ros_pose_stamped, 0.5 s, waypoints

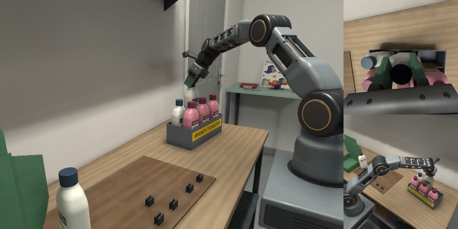R 608 -353 270, 52 1 -85, 2 -100 -1, 33. Base. Camera 132 711 456, 46 -84 -28, -88 -48 0
pose: {position: {x: 0.6078, y: -0.3532, z: 0.2698}, orientation: {x: -0.963, y: -0.008, z: -0.271, w: 0.006}}
gripper: {position: 0.0333}
base: {forward: 0.0000, left: 0.0000, turn_left: 0.000}

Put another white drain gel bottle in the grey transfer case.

pose: {position: {x: 0.6074, y: -0.3534, z: 0.2050}, orientation: {x: -0.962, y: -0.009, z: -0.273, w: 0.002}}
gripper: {position: 0.0000}
